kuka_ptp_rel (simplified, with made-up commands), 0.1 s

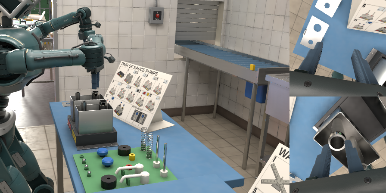R joints 94 0 -87 89 -86 93 -71, 387 89 211, 0 0 -100, -35 -94 0, 26. L joints 129 84 -104 115 -83 105 -124, 370 410 317, 15 5 -99, 42 -91 1, 53. Torso joints 426. Base. Camera 318 -1485 623, 18 94 -28, 98 -18 4

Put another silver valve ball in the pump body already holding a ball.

R: PTP_REL {A1 0.94, A2 1.87, A3 0.96, A4 1.99, A5 1.01, A6 0.99, A7 0.30}
R: GRIP(31.9)
